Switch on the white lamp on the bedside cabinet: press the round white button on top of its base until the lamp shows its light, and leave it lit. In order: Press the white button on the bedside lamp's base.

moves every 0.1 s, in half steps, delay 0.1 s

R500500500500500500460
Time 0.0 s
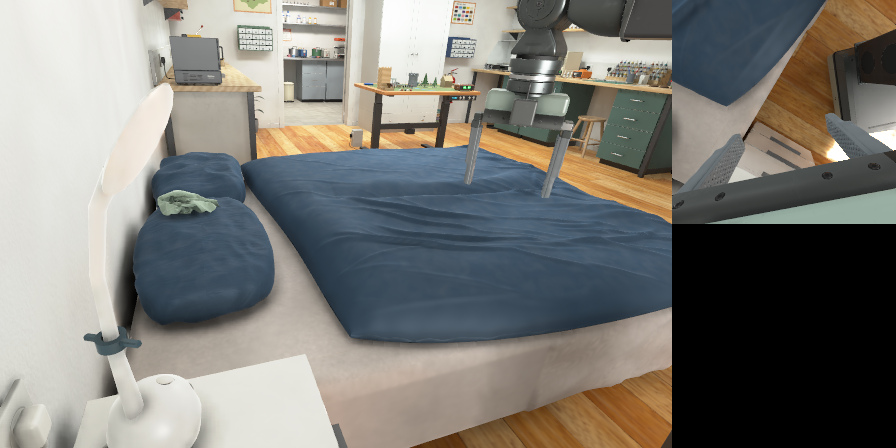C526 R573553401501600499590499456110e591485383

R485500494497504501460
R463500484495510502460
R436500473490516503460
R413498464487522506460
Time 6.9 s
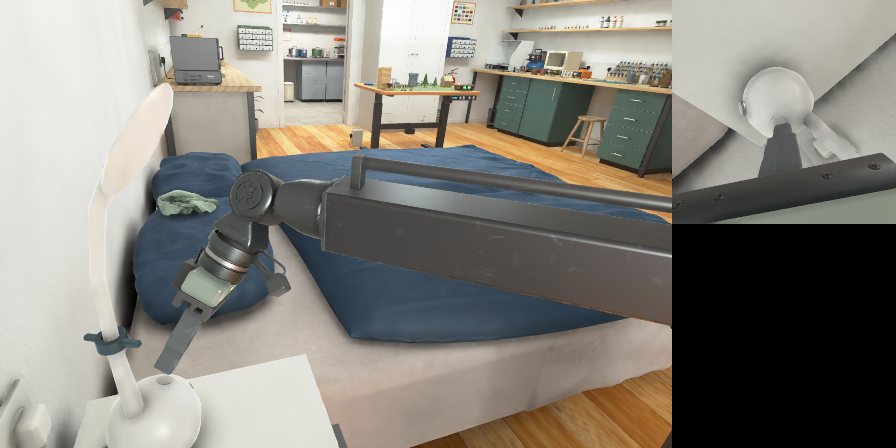C526 R446603345455584469500465406000e500547358

R500514496506500491500
R500510496506500491500
R500508496505500493500
R499506497504500495500
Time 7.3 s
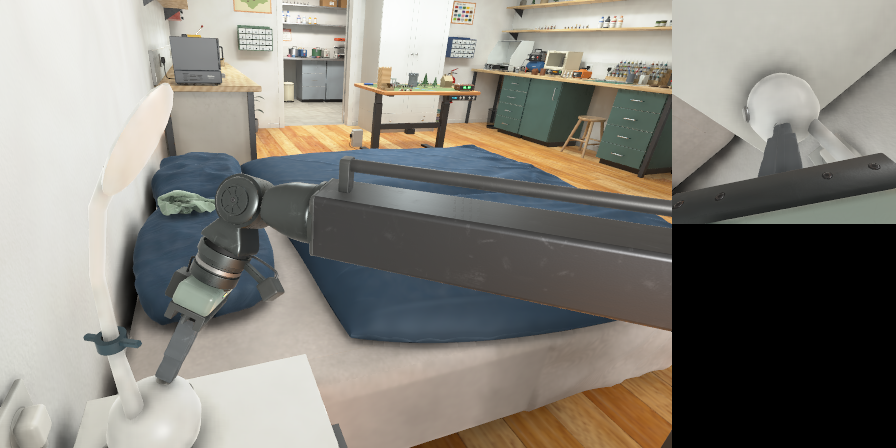C526 R446606345460587472498469405000e497547356

R498506499
R498502499501500498500
hold
hold
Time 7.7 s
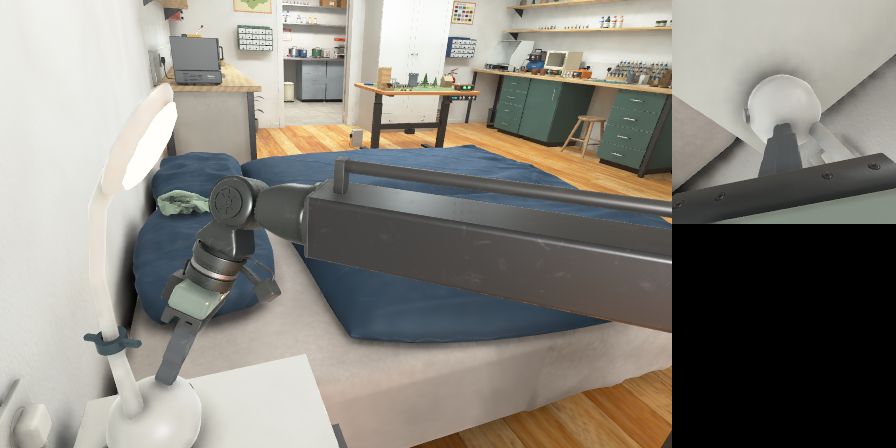C526 R446607344461588473498470405000e496548355

R498502499501500498500
R498504499503500497500
R498504499503500497500
hold
hold
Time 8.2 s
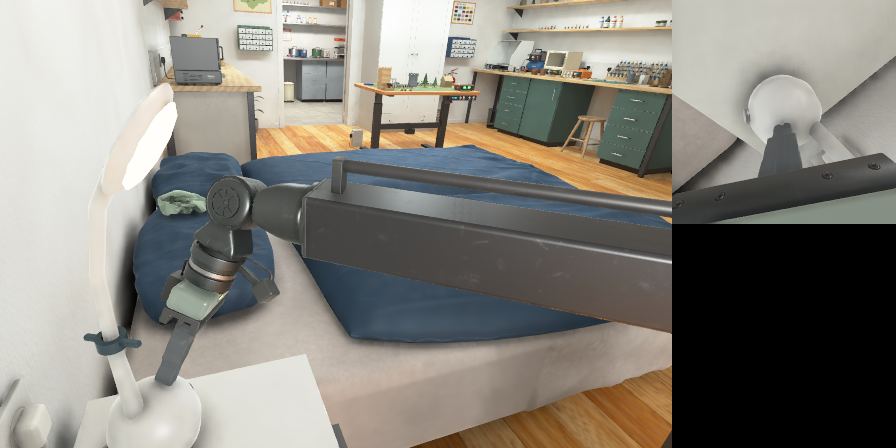C526 R446607344462589474497471404000e495547355

R498502499500500500500
R500498500497500503500
R502490505495500507500
R508480514490500513540
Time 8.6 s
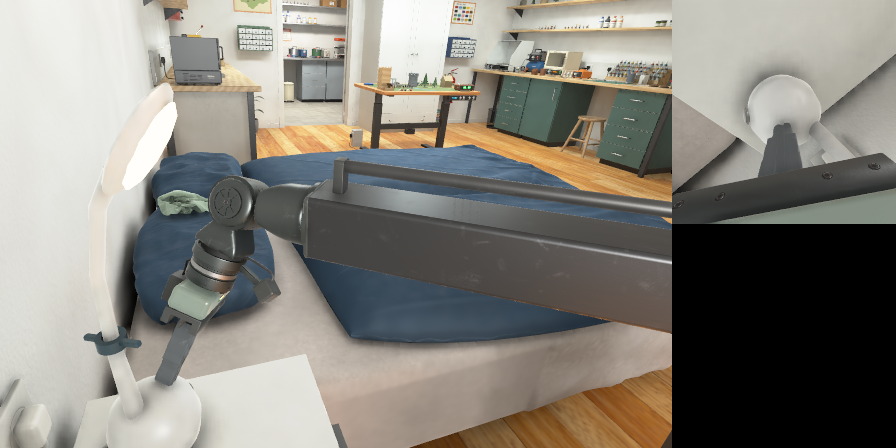C526 R446606345460587472498468405000e497547356

R521470528485498518540
R536460540479498522540
R547454550477498521540
R553454557476498518540
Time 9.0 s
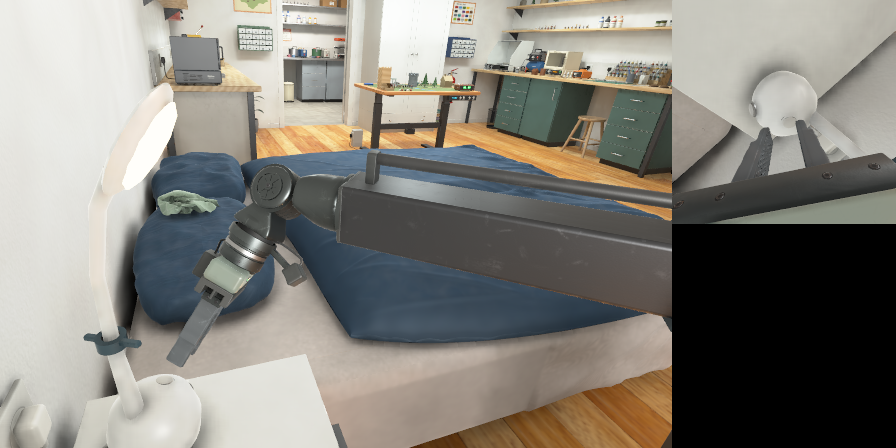C526 R452598352449576460505456410043e510548369

R556456560475498514540
R556456560476496512538
R556458560479496511500
R558458561479496511500
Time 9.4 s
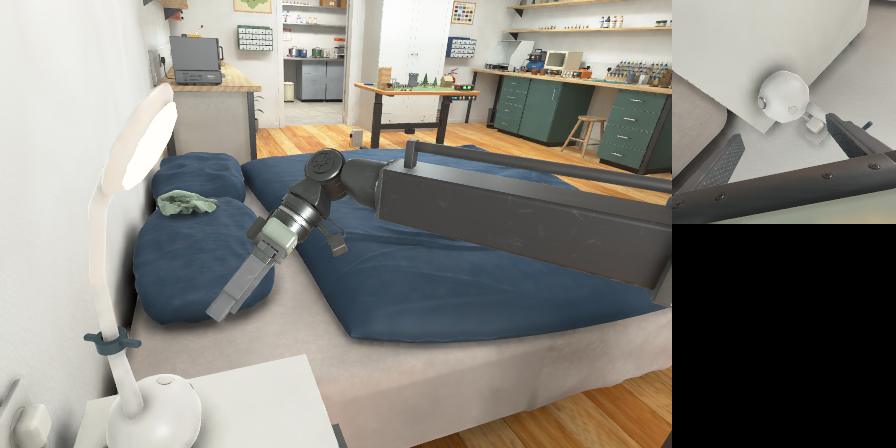C526 R464589365443562447511442419110e524548388

R560458562479496509500
R556460560480496507500
R545468550484496507500
R530478533490496505500
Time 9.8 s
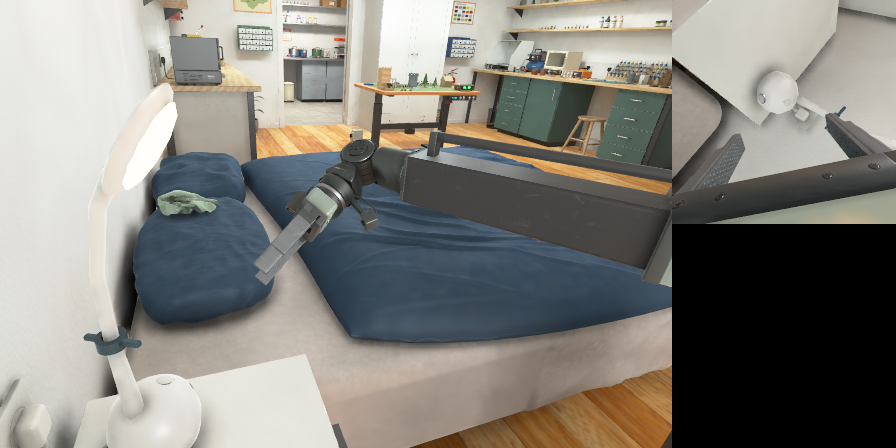C526 R476582378441551437518432429110e536548404

R516488515495498502500
R504496506
hold
hold
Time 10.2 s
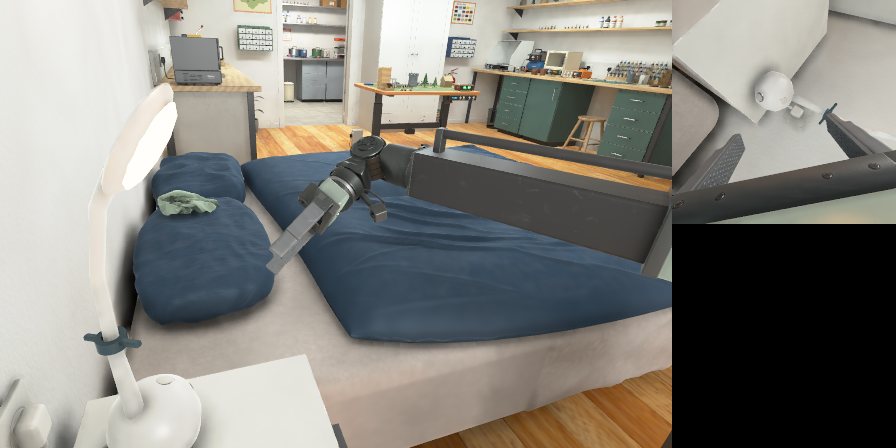C526 R478580380441548436519431430110e537548407

hold
hold
hold
hold
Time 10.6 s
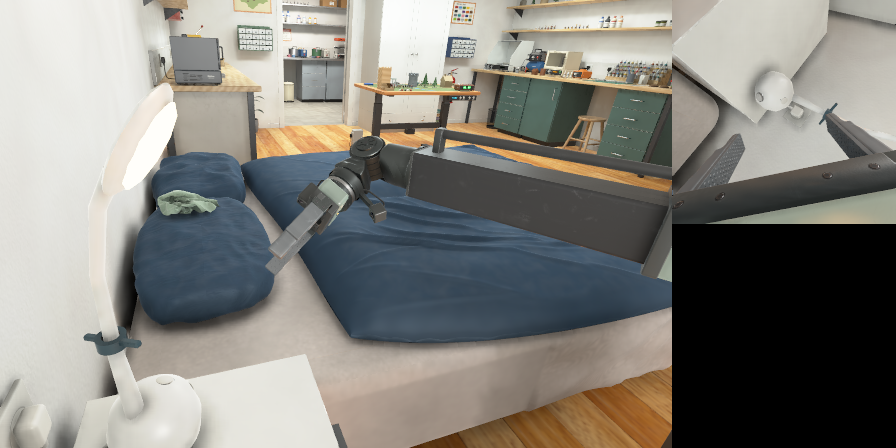C526 R478580380441549436519431430110e537548407

hold
hold
hold
hold
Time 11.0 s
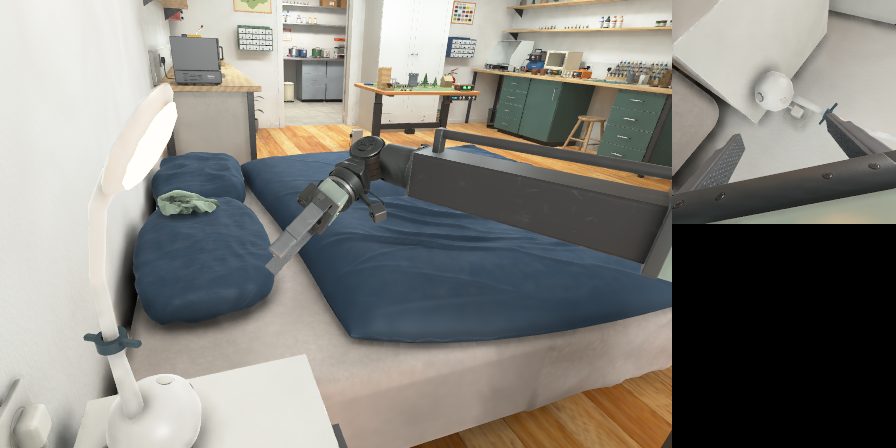C526 R478580380441549436519431430110e537548407

done
